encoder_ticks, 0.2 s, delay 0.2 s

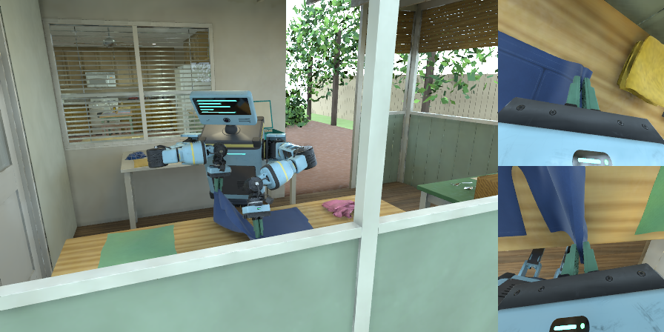R joints 120 17 -84 129 97 -98 74, 311 -40 985, 5 -7 -100, 61 -79 9, 11. L joints 123 31 -109 86 70 -70 101, 649 210 911, 41 16 -90, 60 -79 14, 6. Torso joints 411. Base. Camera 1880 349 1547, -95 -14 -26, -14 99 -2
3416,2240,1095,3511,3147,931,2894,11,3452,2399,807,3029,2850,1252,3196,6,411,0,0,2048

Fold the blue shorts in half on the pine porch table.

3415,2243,1095,3505,3145,930,2886,6,3450,2393,810,3016,2851,1254,3189,4,411,-2,0,2049
